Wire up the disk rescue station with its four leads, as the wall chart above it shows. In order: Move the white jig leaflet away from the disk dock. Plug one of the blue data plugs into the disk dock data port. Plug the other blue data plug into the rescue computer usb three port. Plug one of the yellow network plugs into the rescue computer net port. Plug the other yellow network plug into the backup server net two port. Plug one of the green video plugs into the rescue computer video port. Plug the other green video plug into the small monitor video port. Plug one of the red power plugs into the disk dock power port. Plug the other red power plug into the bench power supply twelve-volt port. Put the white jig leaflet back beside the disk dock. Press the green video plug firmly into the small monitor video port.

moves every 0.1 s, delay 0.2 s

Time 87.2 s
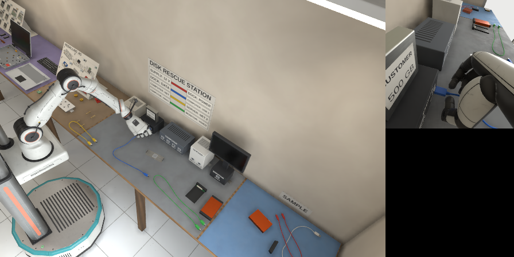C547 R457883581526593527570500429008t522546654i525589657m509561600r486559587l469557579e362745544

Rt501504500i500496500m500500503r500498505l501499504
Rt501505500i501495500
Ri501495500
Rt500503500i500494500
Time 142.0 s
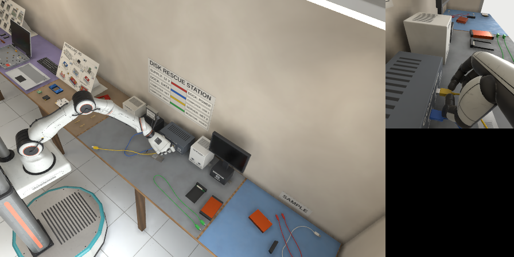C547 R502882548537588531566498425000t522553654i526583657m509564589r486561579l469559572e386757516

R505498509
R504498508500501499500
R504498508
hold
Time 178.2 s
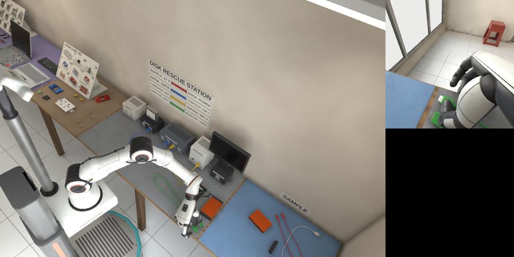C547 R541886407537588470437500423020t523537655i524596656m509562605r486557594l470555585e467754444

R500504501
R497503498500500500500
R494503496
R489503493t499499501
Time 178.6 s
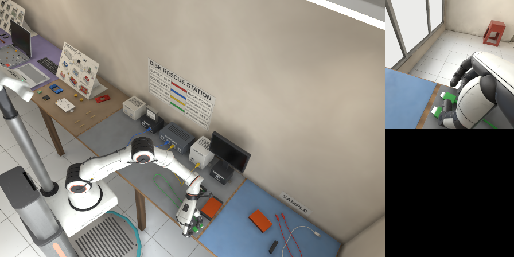C547 R542888407537588470437500423020t525538654i524596656m509562605r486557594l470555585e468756445

R486504491t498500501
R491504494
R497503498
R499503500t497501500
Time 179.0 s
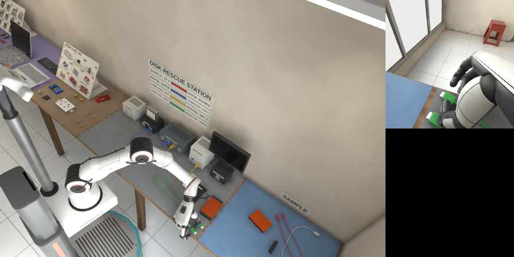C547 R538889405537588471437501423021t525536655i524596656m509562605r486557594l470555585e467754443

hold
Rt497501500
hold
Rt498503500i500497500
Rt499505500i500495500
R498503500499501500500i500495500
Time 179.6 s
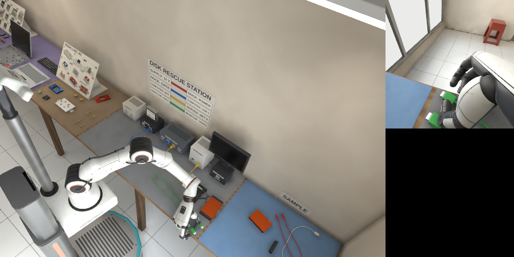C547 R539889405537588471436502423021t525537655i524596656m509562605r486557594l470555585e467754443

R498503501501503499500t499504500i500495500
R498502503502505499500t499503500i501495500
R499502503502505498500t499503500i501495500
R499501503502505498500t499504499i501495500
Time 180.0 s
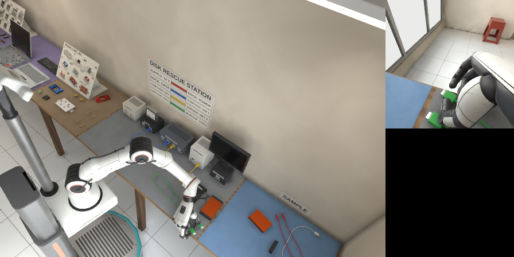C547 R538889406538588472434504425014t526540655i525590657m509561605r486557594l470555585e467754443

R498500503502505498500t499504500i500495500
R499500503502505498500t499504500i500495500
Rt500503498i501496498
R499500501t502514493i503486492m500500497r500501497l500501497
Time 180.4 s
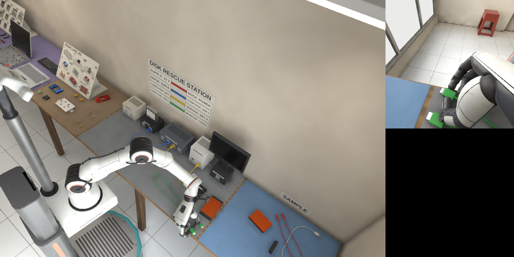C547 R538890407539588472429509430007t525544655i525584657m509561605r486557594l470555585e467754443

Rt503524488i505478486m500499495r500500496l501501496
Rt503524488i505476485r500500496l501501496
Rt502521491i504478488m500500495r500500496l501501496
Rt502517494i504482491m500500495r500500496
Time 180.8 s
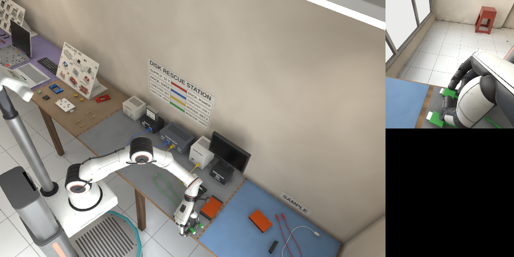C547 R538890408539588472428510431004t525546653i525583656m509561601r486557590l470556581e468754443

R499498500t501512496i502486493m500500496r500501496l501501497
R499493500500498499500i499487493m500500496r500501496l500501497
R499486500500495499500m500500496r500501496l500501497
R497476501500492499500m500500496r499501496l500501497
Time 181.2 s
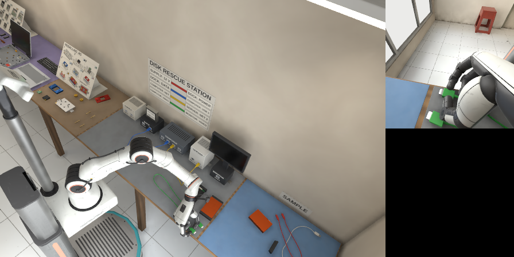C547 R538889408539588472428510431004t524546654i527582657m509561595r486557585l470557577e467753443

R495471505500490500500t502513495i502485492m500501497r499501497l500501497
R492470514500488500500m500502498r499502498
R488472523499486500500t503516493i504483490r500502498
R484471530499485499500t503519492i504480488m500502499r500502499
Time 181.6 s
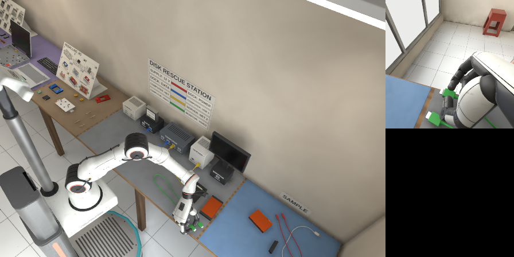C547 R537879410543588478438511422005t524546654i525583657m509562591r486559581l469559573e458742443

R483469535499483499500t503521490i504478486
R482467537499482499500t503524488i501476483
R482468536500482500500t504526487i500474481
R483470536500482500500t506526487
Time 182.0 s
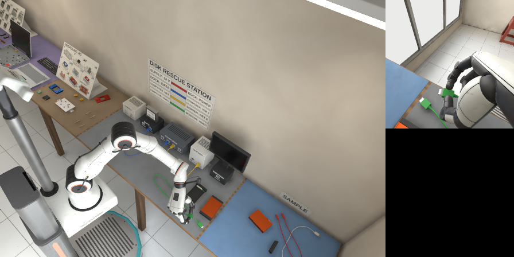C547 R531866424549587488460510409005t524547654i529582658m509564589r486560580l469559572e442729447

R483471538500482499500
R483474541500482499500
R483478543500482500500
R484484545500482500500
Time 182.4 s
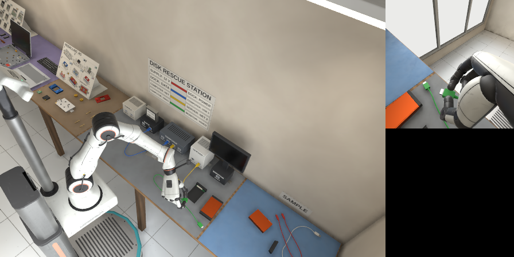C547 R523853441551586501486510402005t524547654i527583658m509564589r486561580l469559572e425720446

R485490545500482499500
R486496547500481499500
R488502547500481500500
R489509548500482500500
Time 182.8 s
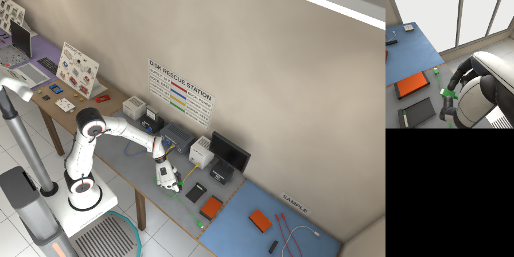C547 R516847462550586514513508401005t525547654i527582658m509564589r486561580l469559572e415717447

R490515548500481500500
R492519546501481499500
R493522543501482499500
R493524543501482500500
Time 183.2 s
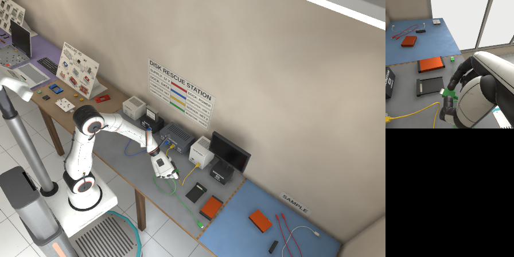C547 R511852483544586526540507409005t525547654i527582658m509564589r486561580l469559572e415718452

R493525543501481500500
R494525543501481499500
R494525542501482499500
R494525543501482499500
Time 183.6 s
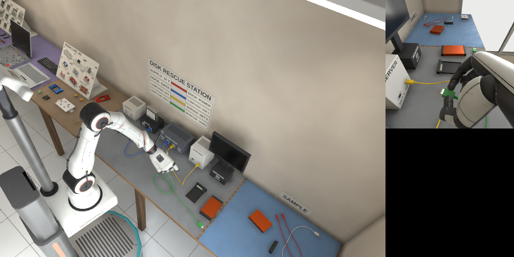C547 R507862503536586537564506423005t525547654i527582658m509564589r486561580l469559572e420723462

R495523541501483499500
R498520536501487500500
R502518531501492500500
R509516527
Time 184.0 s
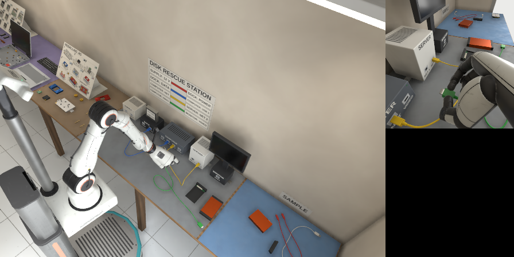C547 R504873522526586545581505442005t525547654i527582658m509564589r486561580l469559572e426730472

R514515523
R514511518
R511507512
R507503505t503529485i505471481
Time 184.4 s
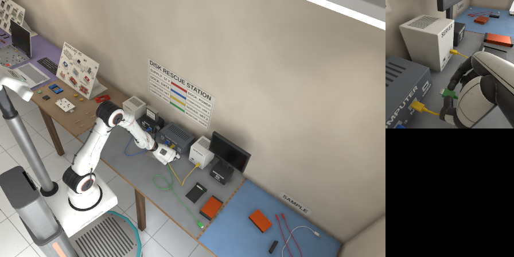C547 R507880534524585546584505446005t525547654i527582658m509564589r486561580l469559572e430737480

Rt503527486i504473482m500500499r499501499
Rt503523489i504476485m500501498r499502498l500501499
Rt503519492i503479488m500501497r500501497l500501498
Rt503515494i502483491r500501497l500501498
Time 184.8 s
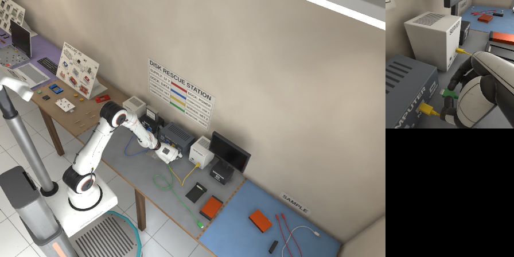C547 R510882536524585546584505446005t523547654i527583658m509564589r485561579l469559572e432738481

Rt503514494i501484491m500499500r500501499l500500499
Rm500499502r500500501l500500501
hold
R501499500499501501500
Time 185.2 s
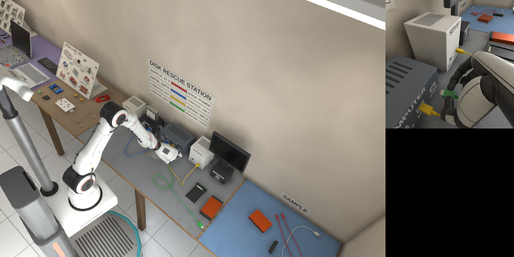C547 R510882536524585547584505446005t523547654i527582658m509564587r486562577l468560570e432738481

R503498503498506503500
R505497506496510505500t503515494l501499501
R506497507495511506500t503516493i502482490r500500501
R505498506496509506500t503519492i502480488m500500501
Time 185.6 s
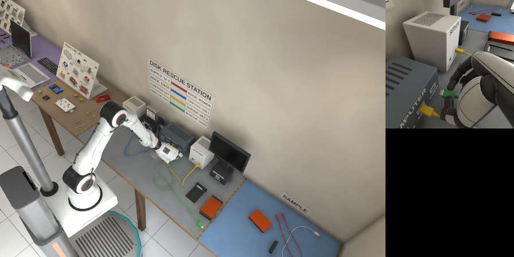C547 R511882537525587543580507441005t523547654i528582658m509564588r486562578l468560571e431739482

R503499504498505504500t504522490i502477486
R502499503t504525488i501475483
R503499503t505527486i504472481
R503499502t505529485i507471480
